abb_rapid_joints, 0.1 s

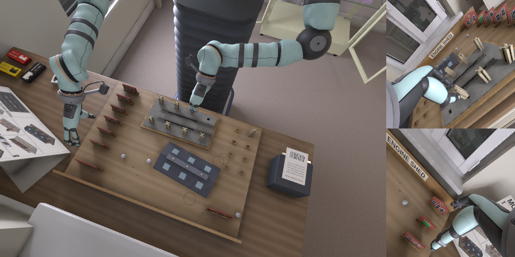R joints 44 22 -21 52 40 -61 34, 633 -246 148, 0 0 -100, 100 0 0, 81, tips 13 -10 103, 18 89 104, 3 90 105. L joints 39 26 -76 95 28 -87 114, 405 42 84, 3 -3 -100, -100 -2 -3, 4, tips 13 -27 104, 13 -49 106, 5 -38 53. Torso joints 385. Base. Camera 770 132 758, -39 -9 -92, -33 94 4
T_ROB_R: MoveAbsJ [43.7,21.8,-21.3,51.8,40.3,-60.6,33.9], vmax, fine, tool0;
T_ROB_R: g_MoveTo 80.6;
T_ROB_R: Set_thumb [12.6,-10.4,103.3];
T_ROB_R: Set_index [17.8,89.0,104.3];
T_ROB_R: Set_middle [3.4,89.6,105.3];
T_ROB_L: MoveAbsJ [38.8,25.7,-75.9,95.1,28.4,-86.7,113.9], vmax, fine, tool0;
T_ROB_L: g_MoveTo 4.0;
T_ROB_L: Set_thumb [12.8,-26.6,104.5];
T_ROB_L: Set_index [13.2,-48.7,105.8];
T_ROB_L: Set_middle [5.3,-37.6,53.3];
Set_torso [385.2];
Set_base [0.0,0.0,0.0];

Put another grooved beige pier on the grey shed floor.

T_ROB_R: Set_thumb [12.6,-10.3,103.3];
T_ROB_L: MoveAbsJ [38.7,25.5,-76.1,94.4,27.9,-85.9,113.8], vmax, fine, tool0;
T_ROB_L: g_MoveTo 0.0;
T_ROB_L: Set_thumb [13.7,-34.5,102.5];
T_ROB_L: Set_index [14.3,-40.8,103.3];
T_ROB_L: Set_middle [5.3,-37.6,53.2];
Set_base [0.1,0.0,0.0];
